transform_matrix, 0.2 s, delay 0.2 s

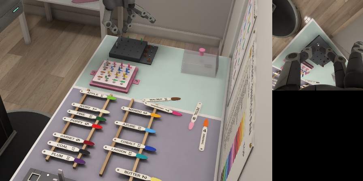R 478 272 79, 5 5 -100, 72 69 7, 11, tips 0 -18 176, 30 118 163, 0 16 178, -30 124 157. Base. Camera 799 -741 739, -18 71 -68, 96 26 3
matrix: -0.692 0.720 0.054 0.478 0.722 0.690 0.048 0.272 -0.003 0.072 -0.997 0.079; gripper: 0.011; thumb: 0.000 -0.018 0.176; index: 0.030 0.118 0.163; middle: 0.000 0.016 0.178; ring: -0.030 0.124 0.157
base: 0.000 0.000 0.000

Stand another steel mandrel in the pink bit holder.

matrix: -0.692 0.719 0.057 0.479 0.722 0.690 0.054 0.280 0.000 0.079 -0.997 0.054; index: 0.030 0.120 0.160
